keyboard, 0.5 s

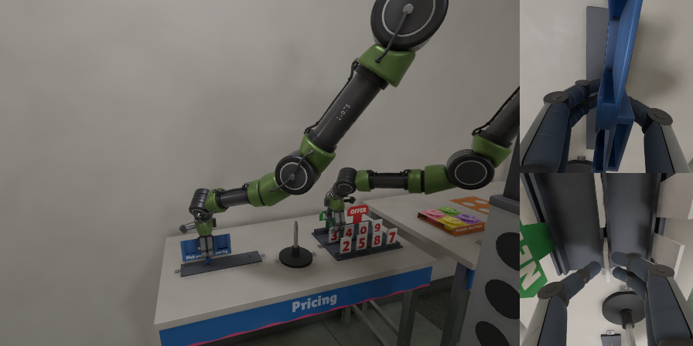R 289 514 963, 0 100 0, 27 0 -96, 14, tips 0 -16 145, 12 15 147, -12 15 147. L -210 539 839, 0 100 0, -27 0 96, 5, tips 0 11 144, 12 -11 147, -12 -11 146. Base. Camera 1337, -1 27 96, 100 3 0

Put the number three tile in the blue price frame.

L> d35 r79 w5 k1 x5
